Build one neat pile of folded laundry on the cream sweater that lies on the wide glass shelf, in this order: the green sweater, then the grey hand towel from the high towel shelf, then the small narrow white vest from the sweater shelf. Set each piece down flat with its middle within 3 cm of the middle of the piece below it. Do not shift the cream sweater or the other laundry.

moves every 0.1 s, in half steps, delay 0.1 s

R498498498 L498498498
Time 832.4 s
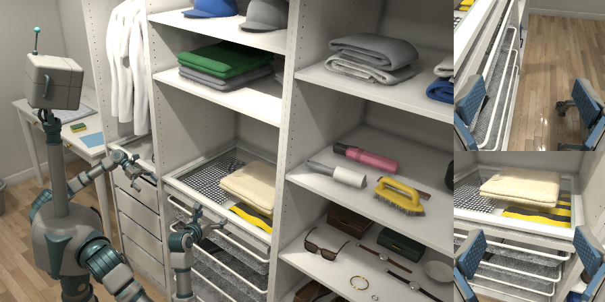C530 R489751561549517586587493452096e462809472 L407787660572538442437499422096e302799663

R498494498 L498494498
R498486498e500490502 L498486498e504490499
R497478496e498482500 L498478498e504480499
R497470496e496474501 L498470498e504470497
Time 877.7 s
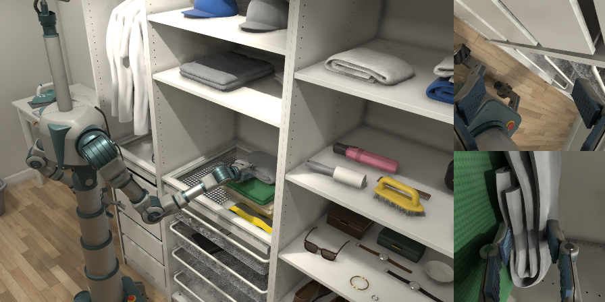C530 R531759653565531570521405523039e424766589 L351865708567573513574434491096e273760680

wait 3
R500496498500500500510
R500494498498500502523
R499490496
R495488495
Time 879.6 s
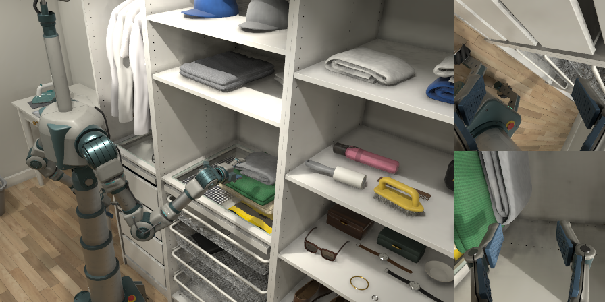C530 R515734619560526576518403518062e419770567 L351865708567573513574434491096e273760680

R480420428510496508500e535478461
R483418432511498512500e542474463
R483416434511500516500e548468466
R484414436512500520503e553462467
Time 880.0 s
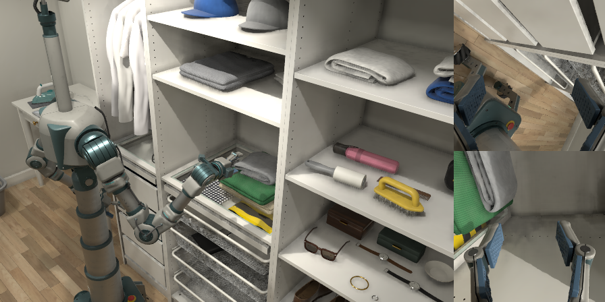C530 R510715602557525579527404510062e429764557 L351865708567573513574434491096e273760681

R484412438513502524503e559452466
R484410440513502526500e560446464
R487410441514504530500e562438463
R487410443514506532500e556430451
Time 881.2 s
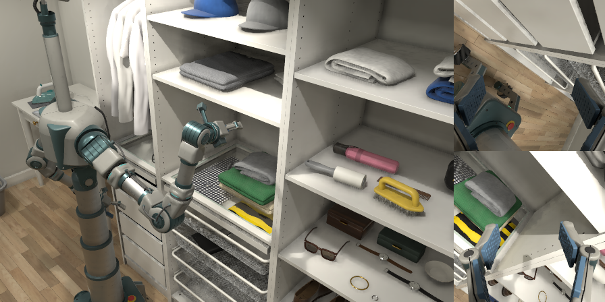C530 R504664569548536580576438482068e451720523 L351864708567573513574434491096e273760680

hold
hold
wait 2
R494496503
hold
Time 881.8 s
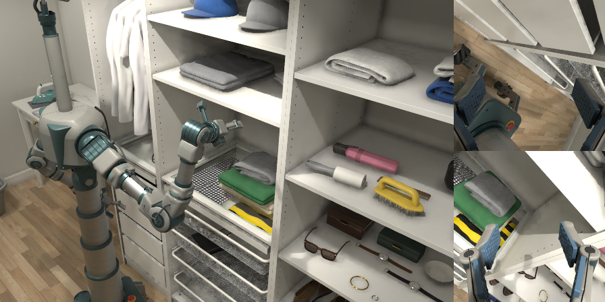C530 R503664570549536580576437482068e451720523 L351864708567573513574434491096e273760680

R494496503
hold
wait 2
R494494503
R493484507
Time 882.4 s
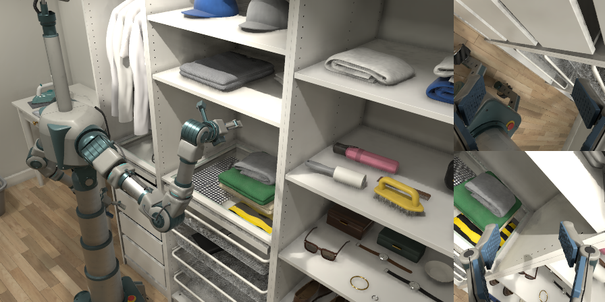C530 R503664570549536580576437482068e451720523 L351864708567573513574434491096e273760680

R491468516500502498500
R486454523499504496500
R481444530499504496500e497450472
R476436535501506496500e491438465
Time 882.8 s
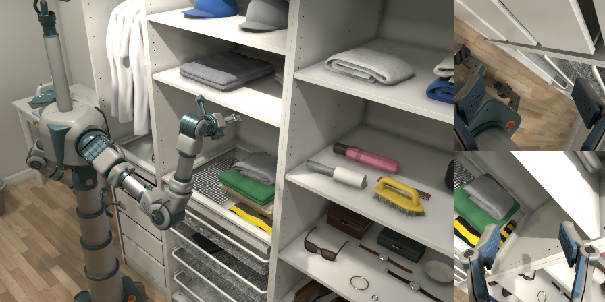C530 R502657574551536578575436481068e452711519 L351864708567573513574434491096e273760680

R472432536501508496500
R468434537502510498500
R468438535504512499500
R470446526507516503500
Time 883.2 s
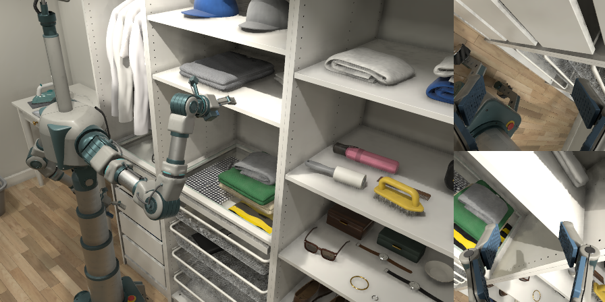C530 R497645581556535575573435477068e449698512 L351864708567573513574434491096e273760680

R472456514509518506500
R476466501514522508500e435432458
R485474485518526511500e421438458
R490482467523528514500e408448459
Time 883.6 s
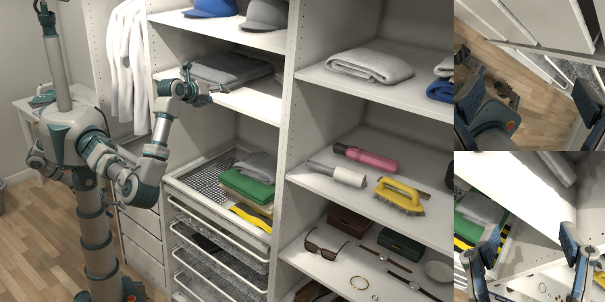C530 R492636583566533567571442460068e430676499 L351864708567573513574434491096e273760681

R493490452527530515500e399456463
R494496438531530514500e391472464
R494502426535530514500e391480472
R493504420535530514500e392488478
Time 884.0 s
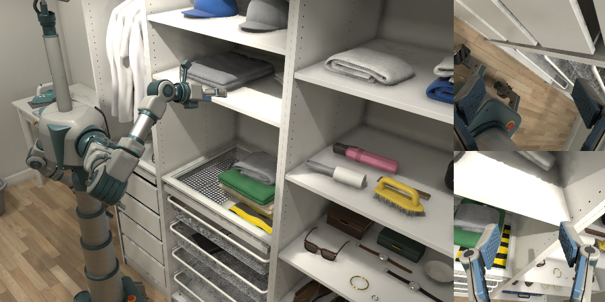C530 R491635571577528558564462433068e407669491 L351864708567573513574434491096e273760680

R491506422535526514500e404496486
R492508426532524510500e415502492
R491508434530522508500e428506496
R490506447524518508500e443504499
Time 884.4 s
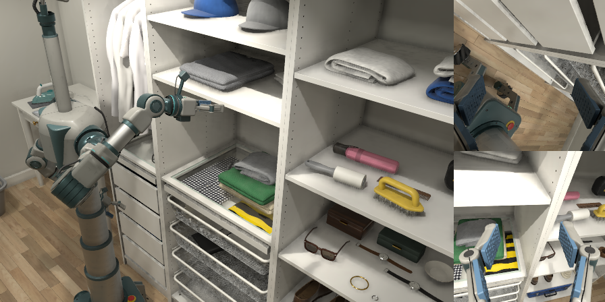C530 R490637556584521550553485417068e392669489 L351864708567573513574434491096e273760681

R492504461517512505500e455506499
R496502478511508502500
R497500493
hold
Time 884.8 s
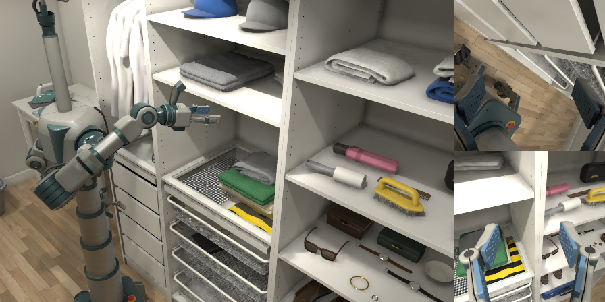C530 R488639546588517544545500410068e382670488 L351864708567573513574434491096e273760680

R501498504500500500500
hold
hold
B500499504
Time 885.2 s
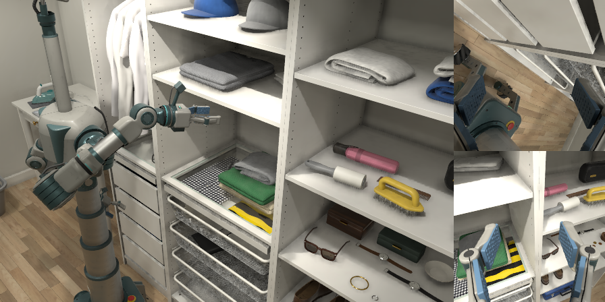C530 R488639546588517544544500410068e382670488 L351864708567573513574434491096e273760680

B500494514
B501488527
B501482539
B501477549
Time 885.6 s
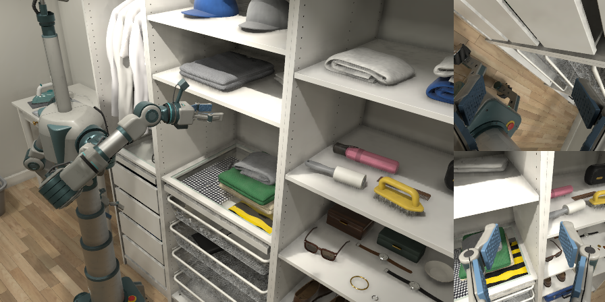C530 R493638553586517549550500413068e394670488 L347865706566573517574433495096e271760671

B502472558
B502469566
B502467572
B503466575
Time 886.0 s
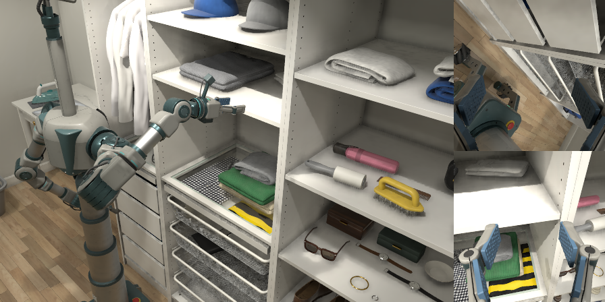C530 R512639569575517564565500424068e428670489 L340864693562573529574434509096e271760645

B504465576
B503466574
B502469570
B502471564
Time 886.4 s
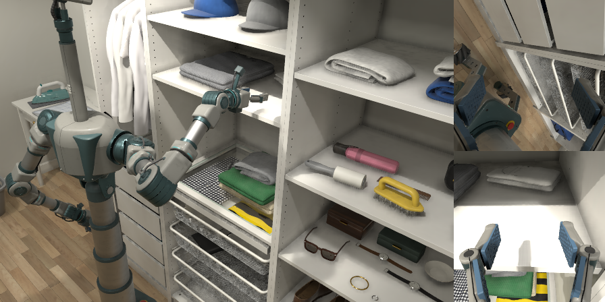C530 R530639596559518579580500440068e464670498 L333864678554573542570434526096e277760615

B502474557
B502478547
B501483536
B500489524
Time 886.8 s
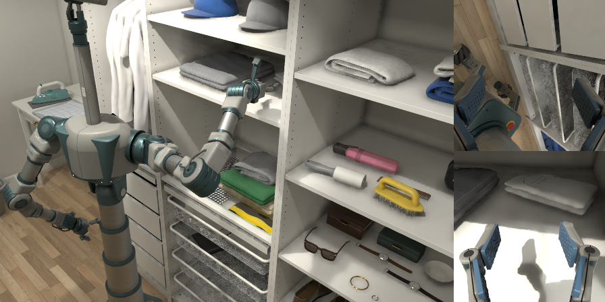C530 R538639617545518588589500454068e487670509 L331864666546573550565434537096e285760597

R490494502 B500496511
hold
hold
hold
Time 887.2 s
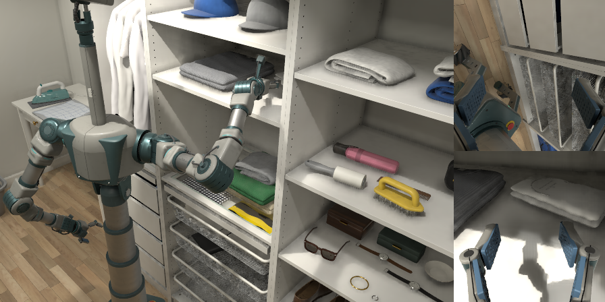C530 R538639621542517589590500457068e489669510 L330864664544573552564434539096e286760594

hold
hold
hold
hold
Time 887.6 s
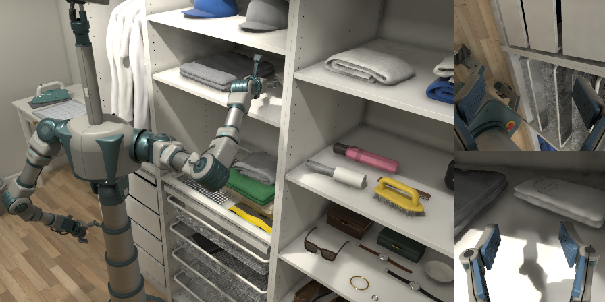C530 R537638621542517589590500457068e489670510 L330865664545573552564434539096e285760594

hold
hold
R514498518498508500500
R532498537496518501500
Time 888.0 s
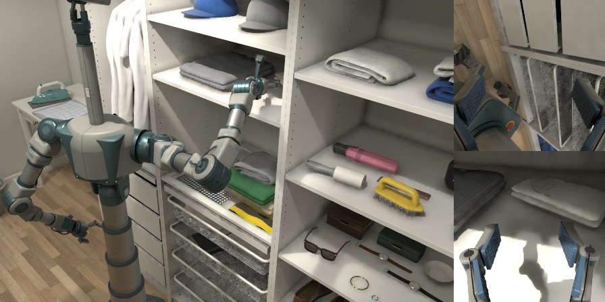C530 R538639621542517589590500457068e490670510 L330864664545573552564434539096e286760594

R547500554494526503500e522436541
R557500562494532503500e536436558
R566500565496534503500
R566500565496534503500
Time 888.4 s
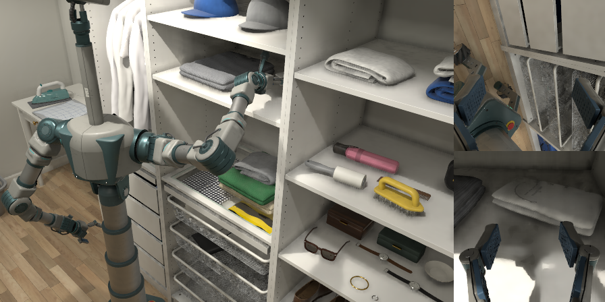C530 R548639631557522579581500442068e494657519 L330864664545573552564434539096e285760594

R563500563496534503500
R563500563496536503500e533440596
R563498561497536505500e524440601
R560498560497534505500e519446606
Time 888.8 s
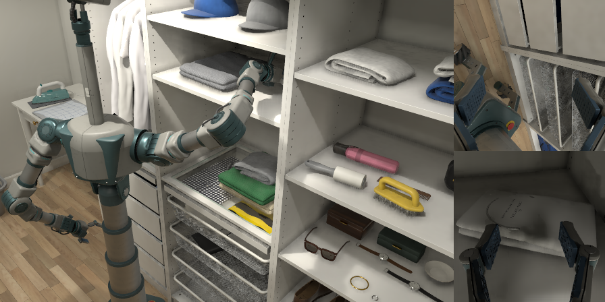C530 R563640645574527562564500423068e501643538 L330864664545573552564434539096e285760594

R550498549496528503500
R538496537498522500500
R518494519500512500500
hold
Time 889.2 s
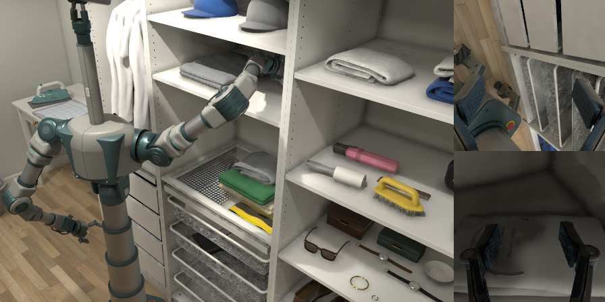C530 R574640657584531544546499411068e503633558 L330865664545573552564434539096e286760594

hold
hold
hold
hold
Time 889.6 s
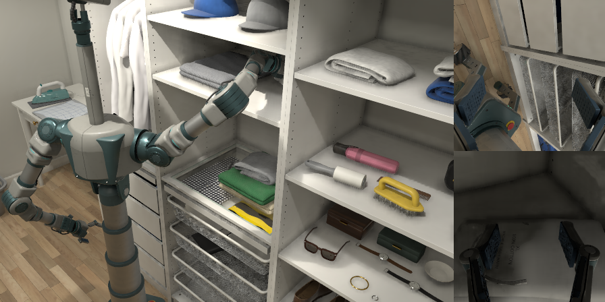C530 R575640658585531542545500411068e503633560 L330864664545573552564434539096e286760594

hold
R498496498
R498496498
hold
hold
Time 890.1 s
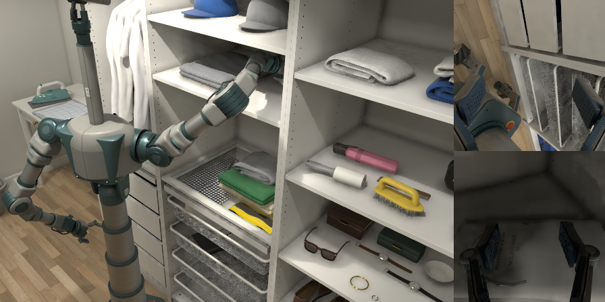C530 R575640658585531542545500411068e504633560 L330864664545573552564434539096e285760594

R520498510499502504500
R549502523496502509500
R574508535494502513500
R587512540493502518500
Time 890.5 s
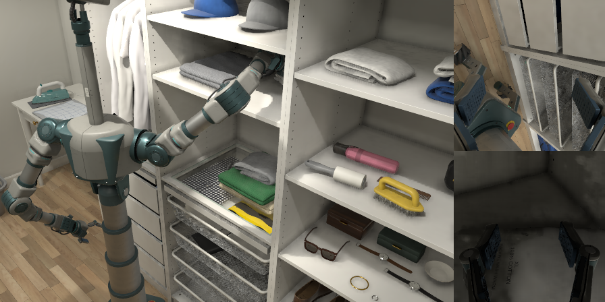C530 R585641663583538540544500410068e506633570 L330864664545573552564434539096e285760594

R572524533490502522500 L500498500
R542536518488502525500
R498530498492498520500
R462516485494492511500
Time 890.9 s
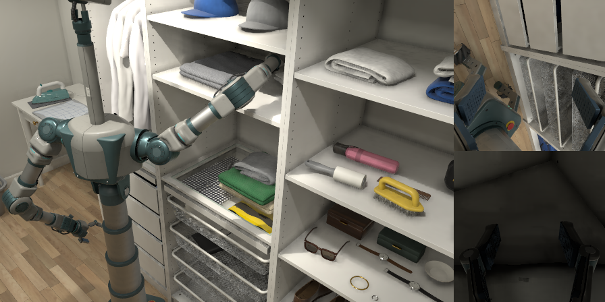C530 R596649668575555536543500410068e510637584 L330864665544573551564434539096e285760594

R445504478497480505500
R437502482498468502500
R436500486498462502500
R440502487500462500500
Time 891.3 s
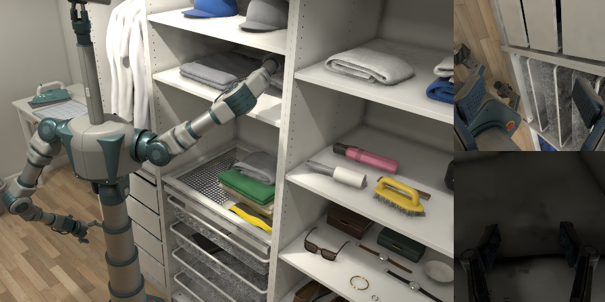C530 R584649665565557550560500420068e511639570 L330864664545573552564434539096e286760594

R441502479500470500500
R441502469498478500500
R443502458498488500500
R446502451
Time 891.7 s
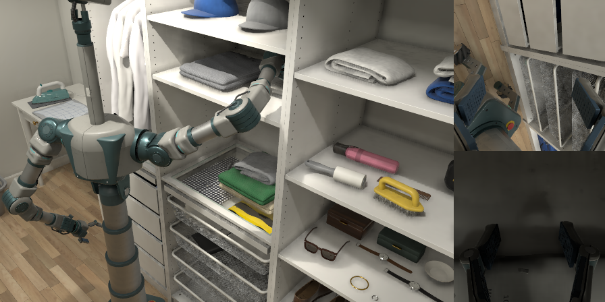C530 R572649658557556560573500431068e513647556 L330864664545573552564434539096e286760594

R447502449
R447502449
R449502449
R449502449
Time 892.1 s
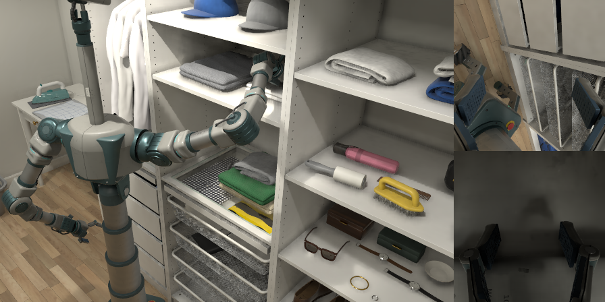C530 R563649649557556560573500431068e512650548 L330864664545573552564434539096e286760594

R449502449e489526455
R449502449
R449502449
R449502447
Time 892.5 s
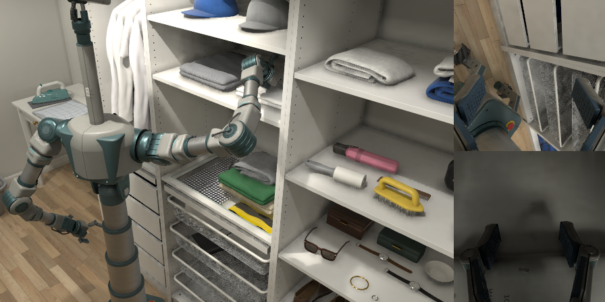C530 R552649637557556560573500431068e508656535 L330864664545573552564434539096e286760594

R451502448
R454502452
R459502459
R462502461
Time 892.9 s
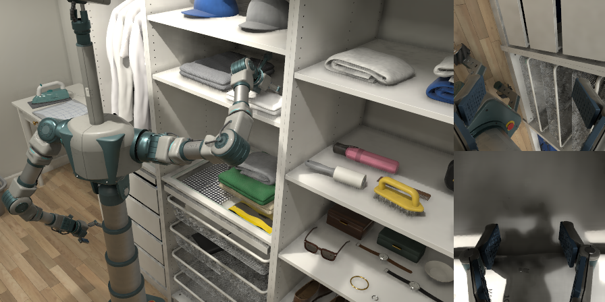C530 R543650627557556560573500431068e502659526 L330864664545573552564434539096e286760594

R462500461
R465496464498498500500
R477476478503498495500
R490452492512500489500
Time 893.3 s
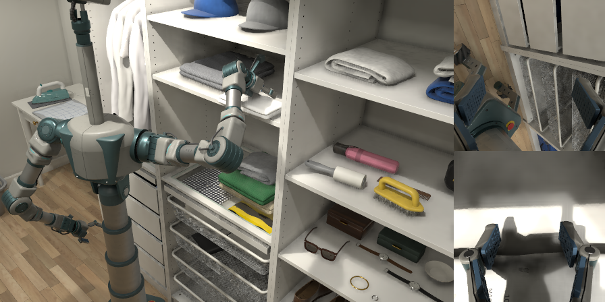C530 R536648620557555561573500432068e498661521 L330864664545573552564434539096e286760594

R483444485517500484500
R468450472519500480500
R457464457519500482500
R455480456516500487500
